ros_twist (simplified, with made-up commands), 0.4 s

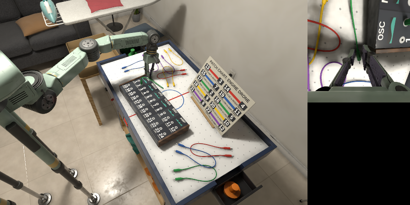R 842 -85 787, -24 -8 -97, -93 29 21, 20. Base. Camera 154 -723 1660, 47 41 -78, 66 -75 0

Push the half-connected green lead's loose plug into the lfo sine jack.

twist: {linear: {x: -0.002, y: -0.001, z: -0.007}, angular: {x: 0.00, y: 0.00, z: 0.00}}
gripper: {position: 0.008}
cmd_vel: {linear: {x: 0.000, y: 0.000}, angular: {z: 0.000}}
